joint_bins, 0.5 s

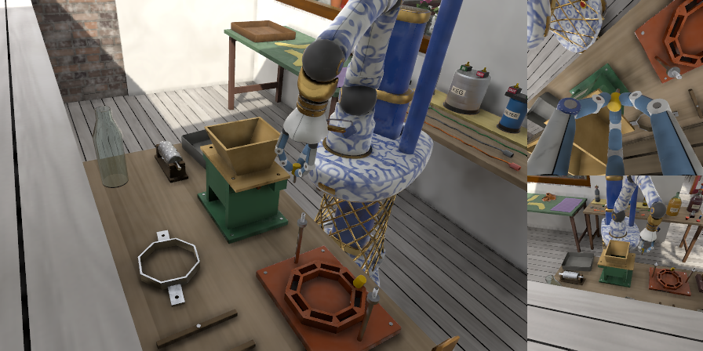R joints -37 18 -27 97 1 71 6, 474 76 213, -5 -14 -99, 100 5 -6, 13, tips 0 -15 146, 12 8 146, -11 7 146. Torso joints 443. Camera 1100 464 663, -66 -51 -55, -64 77 6

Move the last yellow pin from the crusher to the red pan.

104 148 131 122 161 95 182 37 128 134 122 121 124 120 135 125 120 127
